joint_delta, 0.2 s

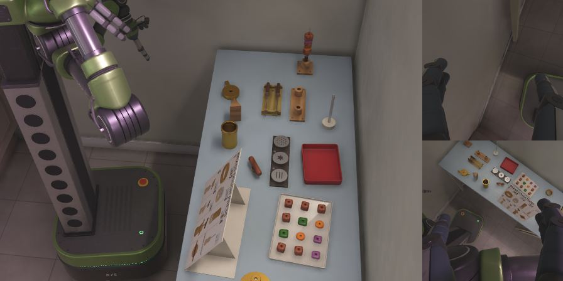R joints 60 87 145 -25 91 -23, 230 -238 1475, 53 17 -83, 49 -86 14, 126, tips 0 -75 146, 12 74 147, -12 74 147. L joints 70 -33 133 29 -113 22, 230 383 883, 38 31 -88, 8 -95 -30, 126, tips 0 75 145, 12 -74 147, -12 -74 147. Torso joints 668. Base. Camera 462 -1455 2409, 1 65 -76, 100 -5 -3

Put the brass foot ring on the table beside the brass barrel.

R502473495472513474491t500509500i500491500m500491500 L500500501500500501500
